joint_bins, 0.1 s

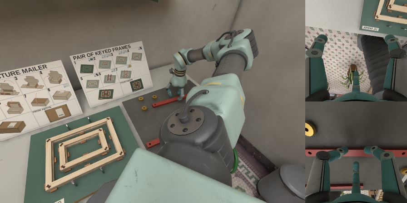R joints 60 103 -96 80 -94 67 -63, 195 -718 47, 0 0 -100, -96 -29 0, 46, tips 0 -31 147, 27 15 147, -27 16 147. L joints 108 27 -94 107 -108 109 -45, 444 85 279, 0 0 -100, 0 -100 0, 142, tips 0 82 147, 71 -41 147, -71 -41 147. Torso joints 440. Base. Head -65 44. Camera 58 -77 619, 30 -65 -70, -91 -42 0

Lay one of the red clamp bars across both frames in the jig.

128 126 126 126 130 125 128 83 128 128 128 128 128 128 128 128 128 128 128 128 128 128 128 128 255 128 128 128 128 128 128 128 128 128 128 128 128 128 128 128
